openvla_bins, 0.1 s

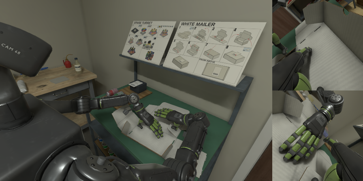R 193 210 819, -15 60 79, -77 -57 29, 96, tips 16 17 107, 26 140 100, 4 149 106, -17 142 101, -37 122 87. L 59 253 834, -2 85 52, -82 -31 49, 96, tips 16 -18 106, 26 -140 100, 4 -151 103, -17 -142 101, -37 -121 87. Base. Camera 1501, -1 -88 -48

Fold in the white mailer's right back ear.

127 130 130 128 127 130 255 128 128 128 128 128 128 128 128 128 128 128 128 128 128 128 128 128 128 128 128 128 255 128 128 128 128 128 128 128 128 128 128 128 128 128 128 128 128 128 128
